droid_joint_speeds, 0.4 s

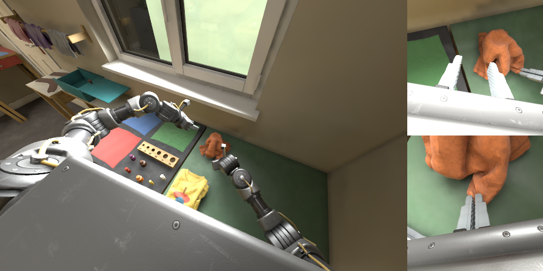R joints 18 -2 -51 83 -6 -67 21, 486 80 51, 42 28 -86, 62 -79 5, 3. L joints 42 50 -49 105 -56 -26 82, 569 269 207, 49 -37 -79, -57 -82 4, 44. Torso joints 899. Base. Head 22 53. Camera 119 28 787, 56 23 -80, 37 -93 0

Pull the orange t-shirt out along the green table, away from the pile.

[-0.05, 0.08, -0.05, 0.22, -0.16, -0.26, -0.10, 0.95, 0.00, 0.00, 0.00, 0.00, 0.00, 0.00, 0.00, 0.60, 0.000, 0.000, 0.000, 0.000, 0.00, 0.00]
